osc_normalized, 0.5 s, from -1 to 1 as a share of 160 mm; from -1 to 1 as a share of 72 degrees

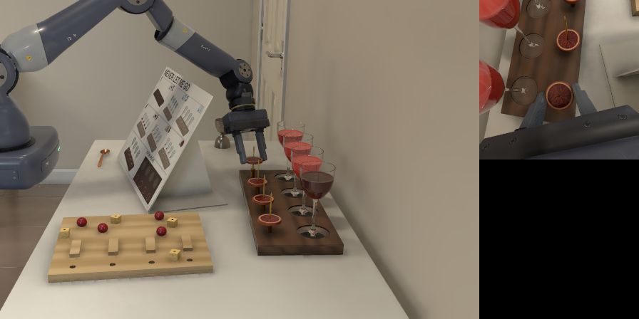R 666 75 896, 19 -46 -87, -93 -37 -1, 47. Base. Camera 500 -1331 1348, 9 95 -31, 100 -8 3

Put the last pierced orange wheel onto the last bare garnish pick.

[-0.007, 0.002, -0.119, 0.000, 0.000, 0.000, 0.30, 0.000, 0.000, 0.000]
